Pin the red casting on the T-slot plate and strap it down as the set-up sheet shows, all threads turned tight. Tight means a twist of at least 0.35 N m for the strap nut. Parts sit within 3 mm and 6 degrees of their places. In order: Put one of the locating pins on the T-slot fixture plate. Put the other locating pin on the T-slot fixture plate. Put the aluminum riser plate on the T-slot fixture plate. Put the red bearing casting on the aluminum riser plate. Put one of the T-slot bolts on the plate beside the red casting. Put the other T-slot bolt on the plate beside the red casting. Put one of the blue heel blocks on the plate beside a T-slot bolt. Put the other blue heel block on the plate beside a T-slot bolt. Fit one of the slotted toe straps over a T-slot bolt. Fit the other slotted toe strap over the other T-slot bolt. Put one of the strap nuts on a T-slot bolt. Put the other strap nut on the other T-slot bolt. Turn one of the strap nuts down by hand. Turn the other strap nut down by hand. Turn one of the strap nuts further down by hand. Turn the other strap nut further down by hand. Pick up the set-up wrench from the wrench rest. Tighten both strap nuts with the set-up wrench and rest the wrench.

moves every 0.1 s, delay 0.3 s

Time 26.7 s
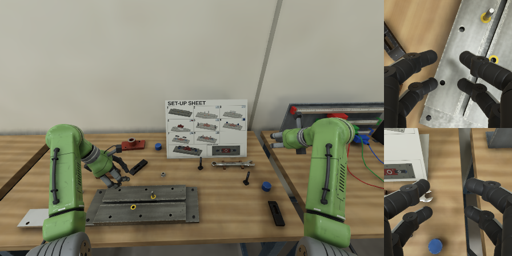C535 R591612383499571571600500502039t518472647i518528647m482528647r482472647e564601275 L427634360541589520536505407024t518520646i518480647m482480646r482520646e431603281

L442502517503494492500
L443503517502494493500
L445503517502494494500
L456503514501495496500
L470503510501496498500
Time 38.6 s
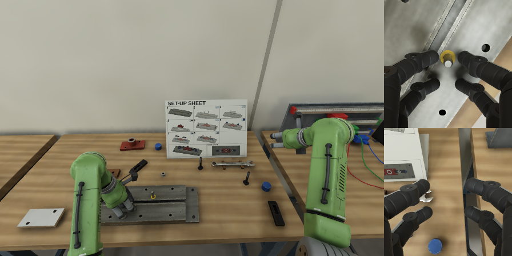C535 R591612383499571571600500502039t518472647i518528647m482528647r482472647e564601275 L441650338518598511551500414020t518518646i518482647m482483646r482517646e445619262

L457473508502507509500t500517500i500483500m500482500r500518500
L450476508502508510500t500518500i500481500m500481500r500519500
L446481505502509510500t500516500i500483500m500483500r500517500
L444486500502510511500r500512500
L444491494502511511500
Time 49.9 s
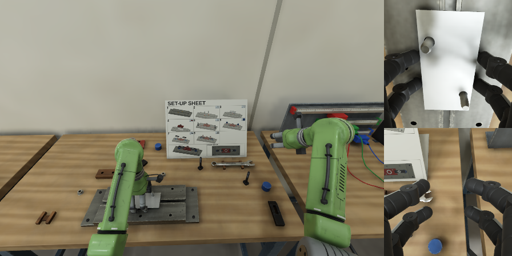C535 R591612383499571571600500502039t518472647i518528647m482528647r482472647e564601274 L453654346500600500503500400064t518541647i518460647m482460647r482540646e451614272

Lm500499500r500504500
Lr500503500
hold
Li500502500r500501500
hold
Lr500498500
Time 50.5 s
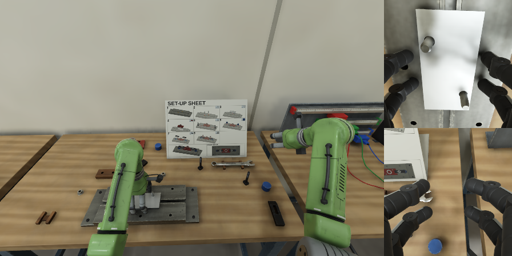C535 R591612383499571571600500502039t518472647i518528647m482528647r482472647e564601275 L453654346500600500503500400075t518544647i518453647m482456647r482547646e451614272

R507495494500501500500 L500490499i500502500
R522488486500503499500e509506502 L500474499r500497500
R535482480500505499500 L502465503504500500500t500503500i500498500m500497500r500501500
R542479476500506499500 L507468510511499499500i500498500
R545477474500506499500 L513474519517498498500t500502500
R545477473500505499500 L517478527522497497500
R544477474500505500500 L519480532522497497500
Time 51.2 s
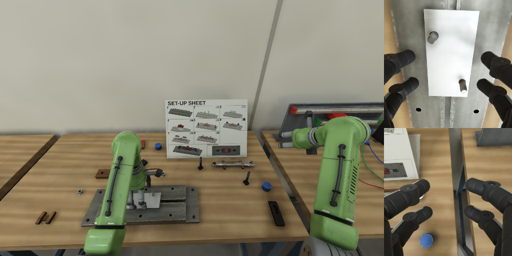C536 R602607377503571571600499496039t518472647i518528647m482528647r482472647e569601273 L454643347500600505503505400075t518546647i518454647m482455647r482545646e451608272

R543478475500505500500 L519480533519497498500
R538481478500505500500 L517482530515498498500
R529485483500504501500 L512486522510499498500
R517490489 L507491513505499499500
R506495494
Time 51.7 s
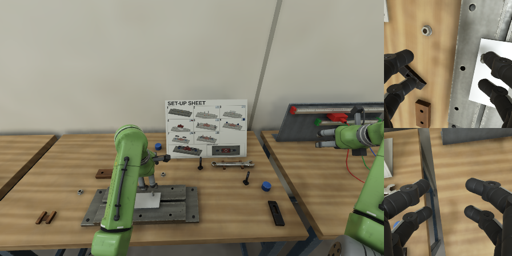C535 R628594362510571570599499486039t518472647i518528647m482528647r482472647e578594272 L464631366503591541510540409078t518547647i518453647m482453647r482547646e454615275

L499499500
hold
hold
hold
hold
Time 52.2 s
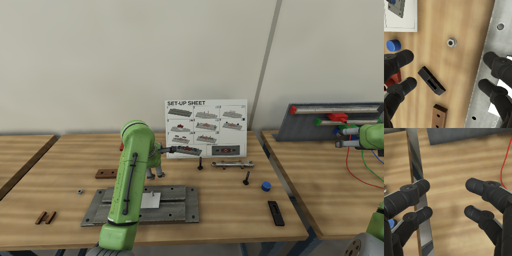C535 R632592360511571570599500485039t518472647i518528647m482528647r482472647e580592271 L466628369504589545511544411078t518547647i518453647m482453647r482547646e455615277

R498499499
hold
hold
hold
B502502500
B509507500
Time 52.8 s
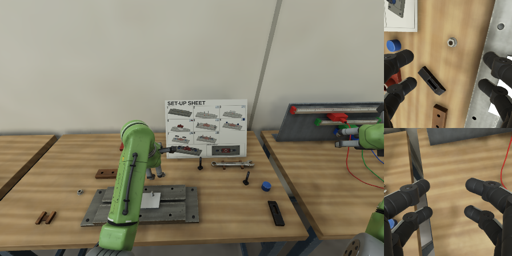C535 R632592360511571570599500485039t518472647i518528647m482528647r482472647e580592271 L466628369504589545511544411078t518547647i518453647m482453647r482547646e455615277

B518514500
L497501502500500499500 B528522500
B536529500
B543535500
B547538501
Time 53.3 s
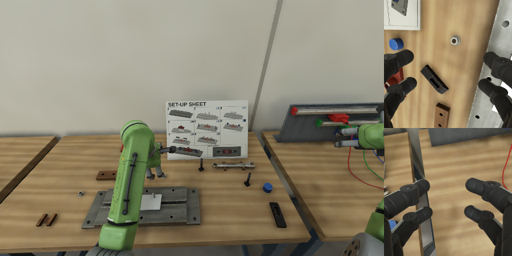C535 R631592361511570570599500485039t518472647i518528647m482528647r482472647e578592273 L465628370504589545511545411078t518547647i518453647m482453647r482547646e453615279

L499500499 B550540501
B550540500
B549540500
B547537500
B542533500
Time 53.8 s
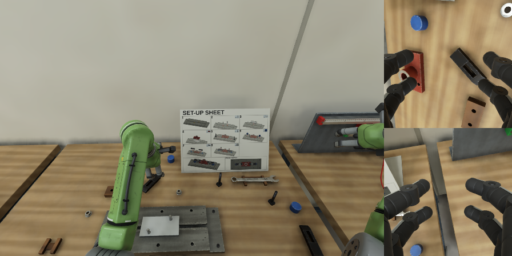C536 R632592360511571570599500485039t518472647i518528647m482528647r482472647e580592271 L466629369504589545511544411078t518547647i518453647m482453647r482547646e455615277

B535528500
B527522500
B519515500
B509507500
hold
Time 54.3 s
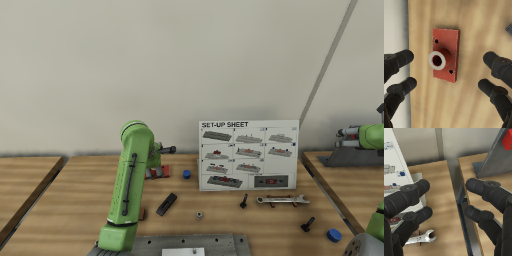C536 R632592359511571570599499485039t518472647i518528647m482528647r482472647e580592270 L467629368505589545511544411078t518547647i518453647m482453647r482547646e455615276

hold
hold
hold
hold
hold
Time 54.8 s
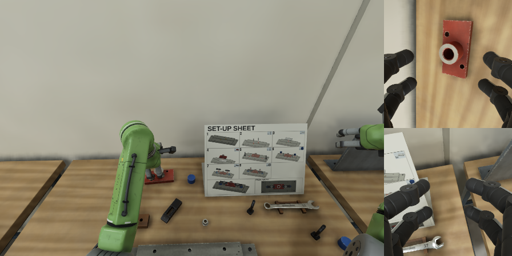C535 R632592359511571570599500485039t518472647i518528647m482528647r482472647e580592271 L466628369504589545511545411078t518547647i518453647m482453647r482547646e455615277

hold
hold
hold
L499509499
L498519500
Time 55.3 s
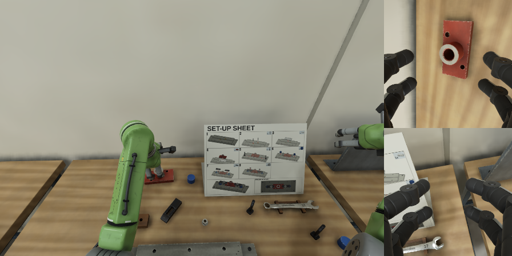C536 R632592360511571570599500485039t518472647i518528647m482528647r482472647e580592271 L466628369504589545511544411078t518547647i518453647m482453647r482547646e455615277

L497521500
L498516499
L498509499
hold
hold
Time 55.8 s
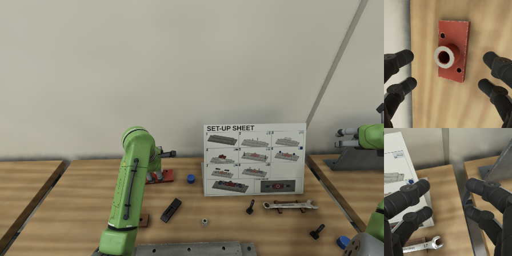C536 R632592360511571570599500485039t518472647i518528647m482528647r482472647e580592271 L466636369504589545511544411078t518547647i518453647m482453647r482547646e455619275

hold
L497508509490500500500
L495517519479499501500
L494519524475499502500
L494520523476500502500
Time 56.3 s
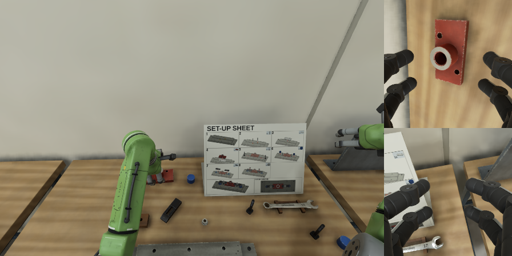C535 R632592360511571570599500485039t518472647i518528647m482528647r482472647e580592271 L466638370504590544511543410078t518547647i518453647m482453647r482547646e455617278

L495518516481500502500
L496516508488500501500e501478530
L497515502494500500500e500492516
L498514500e500502506
L499516499
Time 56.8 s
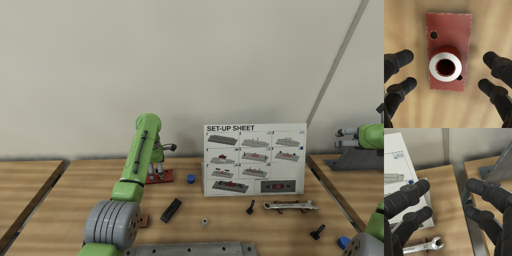C536 R632592359511571570599500485039t518472647i518528647m482528647r482472647e580592270 L463649379501600503511503401078t518547647i518453647m482453647r482547646e456599301

L499516499
L500516499
L499514499t500497500i500502500m500502500r500497500
L499508499t500492500i500508500m500508500r500492500
Lt500488500i500512500m500512500r500488500
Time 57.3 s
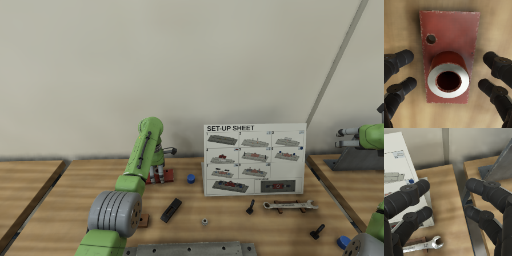C536 R632592360511571570599500485039t518472647i518528647m482528647r482472647e580592271 L463658380501600500511500401078t518547647i518453647m482453647r482547646e456602303

Lt500498500i500504500m500504500r500496500
Lt500485497i500522496m500522496r500477496
L499500499500500500500t500471492i500541487m500540487r500458487
Lt500459484i500555473m500555473r500444473
Lt500461485i500553474m500553475r500446474
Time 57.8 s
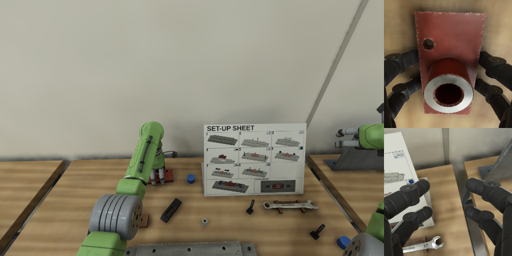C535 R632592360511571570599500485039t518472647i518528647m482528647r482472647e580592271 L463661380501600500511500401061t518539647i518462646m482462646r482539646e456603303

Lt500463487i500551477m500550478r500449477
Lt500466489i500548480m500547481r500452480
Lt500468490i500545482m500545483r500454482
Lt500470491i500543484m500543484r500456484
Li500542484m500542485r500457484
Lt500471491i500542485m500541485r500458485
L498499500
Lt500471492
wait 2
L499487499
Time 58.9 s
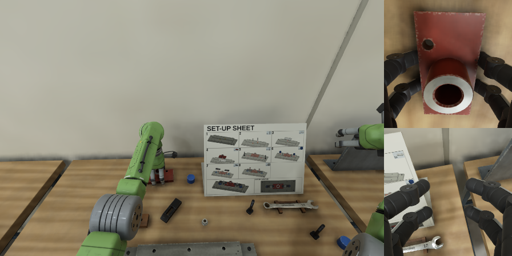C536 R632592360511571570599500485039t518472647i518528647m482528647r482472647e580592271 L463661380501600500511500401057t518537646i518464646m482464646r482537646e455603303

L500475497
L507464491501501500500
L514457480
L521461470500502500500
L525467465500503500500
L526477463500503500500
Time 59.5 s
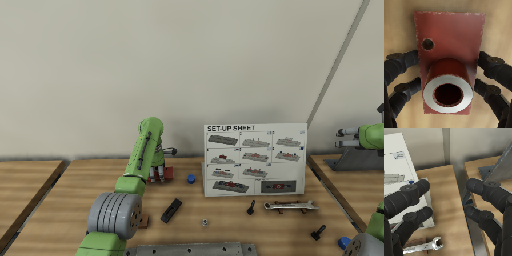C536 R632592359511571570599500485039t518472647i518528647m482528647r482472647e581592269 L466650375500600500510500401057t518537646i518464646m482464646r482537646e457599298

L527481463500503500500
L527482462499503500500e509497475
L526481464499503500500e508498478
L522482470499503499500e506496484
L516485478e504495490
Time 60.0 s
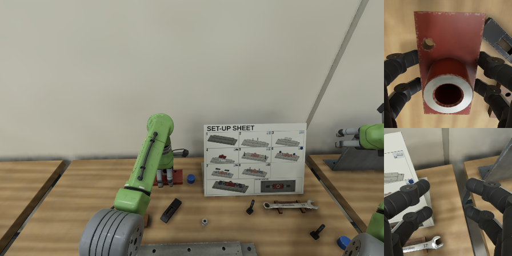C536 R632592359511571570599500485039t518472647i518528647m482528647r482472647e580592270 L479639357500600501505501400057t518537646i518464646m482464646r482537646e461596284

L508490488500501500500e502496496
Le502497501
hold
hold
L499495498
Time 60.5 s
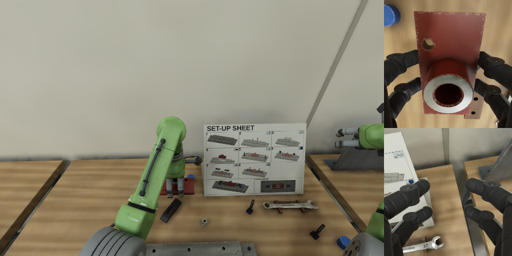C536 R632592360511571570599500485039t518472647i518528647m482528647r482472647e580592271 L487634348500600501502501400057t518537646i518464646m482464646r482537646e463596278

B493499500
B481496500
B468494500
B456492500
B447490500
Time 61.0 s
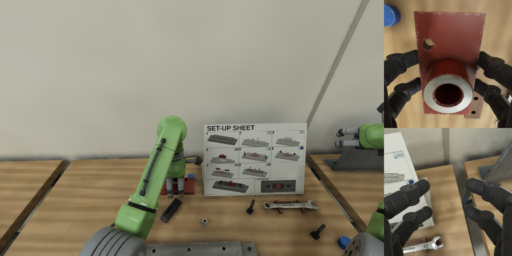C536 R632592359511571569599499485039t518472647i518528647m482528647r482472647e581591268 L487635347500600500502500400057t518537646i518463646m482463646r482537646e464596275

B441488500
B439488500
B440489500
B445490500
B452491500
